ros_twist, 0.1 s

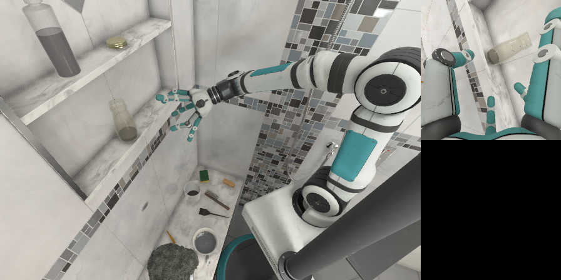R 485 348 922, 16 91 -39, 98 -17 0, 104, tips 0 -60 146, 113 -37 129, 35 48 146, -35 49 146, -109 -35 133. Camera -66 466 1400, 61 -30 -74, -41 -91 3

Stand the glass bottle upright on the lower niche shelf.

finished: true
